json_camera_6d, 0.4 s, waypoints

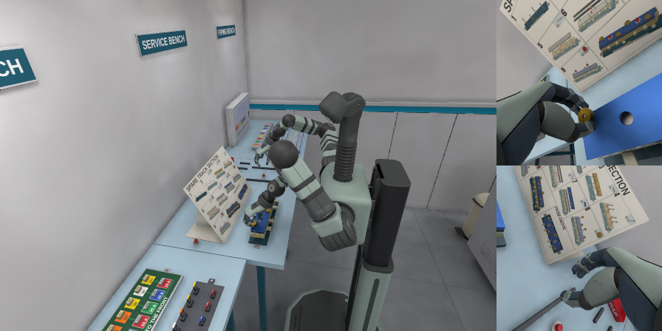R 80 -10 1462, 6 88 48, -98 14 -14, 32, tips 13 17 105, 20 61 105, 5 62 105, -8 34 55. L 22 244 1131, 6 88 47, 100 -8 2, 18, tips 13 -23 104, 20 -54 105, 5 -53 105, -8 -34 51. Base. Camera 842, -6 -88 -48
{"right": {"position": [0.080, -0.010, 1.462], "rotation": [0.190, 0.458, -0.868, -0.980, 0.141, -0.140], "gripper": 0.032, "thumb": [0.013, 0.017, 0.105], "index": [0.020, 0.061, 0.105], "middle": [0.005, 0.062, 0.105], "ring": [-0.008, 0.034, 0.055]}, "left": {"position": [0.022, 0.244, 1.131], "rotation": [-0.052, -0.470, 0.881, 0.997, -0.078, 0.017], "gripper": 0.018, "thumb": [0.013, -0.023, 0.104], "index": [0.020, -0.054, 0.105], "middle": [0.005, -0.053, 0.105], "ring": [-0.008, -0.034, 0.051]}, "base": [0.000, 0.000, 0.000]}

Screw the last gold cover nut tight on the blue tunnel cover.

{"right": {"position": [0.079, -0.009, 1.462], "rotation": [0.190, 0.458, -0.868, -0.980, 0.142, -0.139], "gripper": 0.032, "thumb": [0.012, 0.016, 0.105], "index": [0.020, 0.061, 0.105], "middle": [0.005, 0.063, 0.105], "ring": [-0.008, 0.034, 0.056]}, "left": {"position": [0.022, 0.244, 1.131], "rotation": [0.684, -0.386, 0.618, 0.726, 0.285, -0.625], "gripper": 0.003, "thumb": [0.015, -0.043, 0.098], "index": [0.019, -0.045, 0.102], "middle": [0.005, -0.045, 0.102], "ring": [-0.008, -0.034, 0.048]}, "base": [0.000, 0.000, 0.000]}
